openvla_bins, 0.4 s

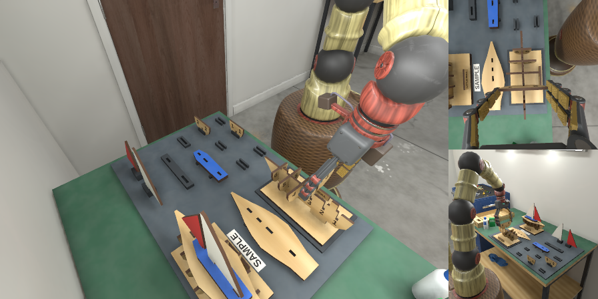R 212 67 526, -10 60 80, 79 -44 43, 106. Base. Camera 1361, -4 -73 -69

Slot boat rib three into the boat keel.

129 130 131 129 127 127 186 128 128 128
